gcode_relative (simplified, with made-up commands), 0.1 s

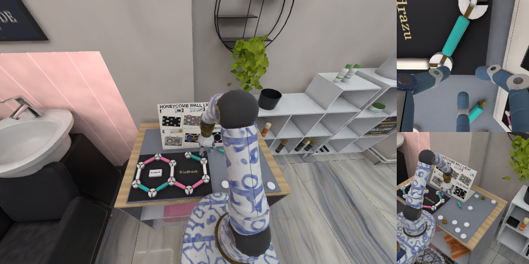R 479 75 79, -4 3 -100, 86 -50 -5, 41, tips 0 -29 147, 24 15 146, -24 15 146. Base. Head -4 47. Camera 19 145 748, 68 -5 -73, -7 -100 0

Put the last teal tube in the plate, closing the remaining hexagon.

G91 G1 X4.5 Y-23.5 Z0.2 A-0.3 B-0.9 C0.2 S40.7
